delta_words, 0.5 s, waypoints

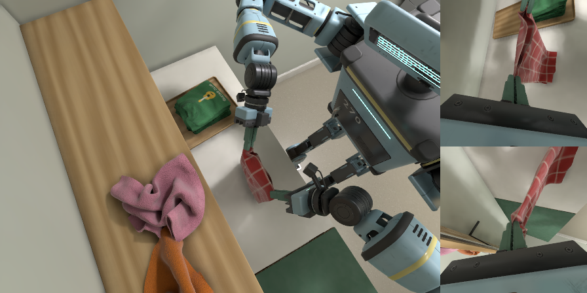R 90 707 262, -11 66 -74, 77 53 36, 2. L 162 710 115, -62 75 24, 77 52 36, 2. Base. Camera 1044, 0 94 35, 100 0 0

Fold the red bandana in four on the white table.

R right 14 up 41 away 7 tipaway 0 close 2 L right 14 up 41 away 6 tipaway 0 close 2 B500500500
